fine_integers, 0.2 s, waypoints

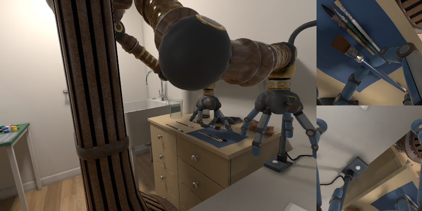R 369 -525 247, 0 0 -100, 0 100 0, 195, tips 0 -110 179, 109 0 179, 0 109 179, -110 0 179. L 438 -165 193, -1 1 -100, -100 -2 1, 10, tips 0 15 163, 139 0 163, 0 -15 162, -140 0 163. Base. Camera -218 -781 494, 48 86 -18, 86 -50 -7
36900,-52452,24673,-8,-31392,-21,19540,0,-10970,17888,10937,2,17900,0,10939,17899,-10994,29,17881,43818,-16463,19305,22389,-22028,-167,1047,0,1487,16271,13945,26,16266,-24,-1520,16223,-13987,-6,16280,0,0,0

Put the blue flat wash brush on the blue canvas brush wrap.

36903,-52463,24655,-19,-31404,-11,19540,0,-10956,17894,10935,2,17900,0,10935,17900,-10992,41,17881,44393,-19143,18756,22375,-22025,-33,0,0,1227,16060,13916,27,16295,-24,-1111,15987,-13996,-6,16272,0,0,0
